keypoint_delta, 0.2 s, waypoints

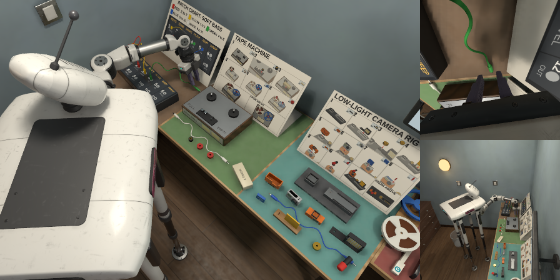R -88 1064 1115, 21 96 -16, 60 0 80, 28. Base. Camera 1129, -1 82 58, 100 1 0

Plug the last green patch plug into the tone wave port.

R500503501502500500502500500 B500500500
